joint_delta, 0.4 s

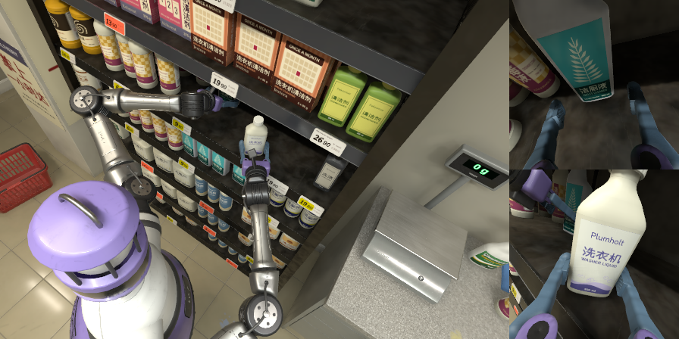R joints 87 -23 -81 61 -111 15 13, 433 408 1210, 16 98 -12, 99 -17 0, 70. L joints 62 118 -42 128 -122 77 71, 351 622 1243, 54 68 -50, 78 -63 0, 100. Torso joints 273. Camera 205 -209 1997, 22 54 -81, 97 -20 13

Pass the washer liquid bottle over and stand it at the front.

R500501500501498499500497 L472452498406471463460500
